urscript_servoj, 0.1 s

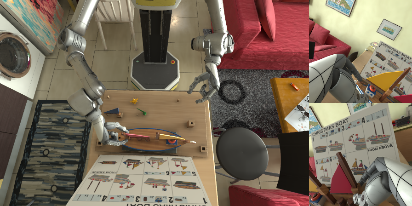R joints 55 38 -38 77 68 -44 59, 841 -116 1066, 4 79 -61, 100 -8 -4, 10, tips 16 32 134, 17 68 135, 7 48 68, -11 46 60. L joints 28 30 -19 127 12 -76 104, 677 174 1146, 54 -69 -48, -79 -61 -1, 20, tips 14 -25 134, 16 -77 135, 7 -47 80, -11 -43 71. Torso joints 782. Base. Camera 931 9 1767, -33 0 -94, -2 100 0
servoj([0.9604, 0.6547, -0.6673, 1.3524, 1.1898, -0.7676, 1.0276]) # right
rq_move(231) # right
set_thumb([0.016, 0.032, 0.134]) # right
set_index([0.017, 0.068, 0.135]) # right
set_middle([0.007, 0.048, 0.068]) # right
set_ring([-0.011, 0.046, 0.060]) # right
servoj([0.4910, 0.5239, -0.3355, 2.2205, 0.2046, -1.3319, 1.8092]) # left
rq_move(205) # left
set_thumb([0.014, -0.025, 0.134]) # left
set_index([0.016, -0.077, 0.135]) # left
set_middle([0.007, -0.047, 0.080]) # left
set_ring([-0.011, -0.043, 0.071]) # left
set_torso([0.782])
set_base([0.000, 0.000, 0.0000])

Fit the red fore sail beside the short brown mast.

servoj([0.9670, 0.6785, -0.6560, 1.3707, 1.2075, -0.7859, 1.0293]) # right
rq_move(201) # right
set_thumb([0.014, 0.023, 0.134]) # right
set_index([0.016, 0.078, 0.135]) # right
set_middle([0.007, 0.047, 0.076]) # right
set_ring([-0.011, 0.045, 0.066]) # right
servoj([0.4748, 0.4702, -0.4400, 2.2235, 0.1077, -1.3380, 1.8312]) # left
rq_move(202) # left
set_thumb([0.015, -0.025, 0.134]) # left
set_torso([0.781])
set_base([0.000, 0.000, -0.0003])
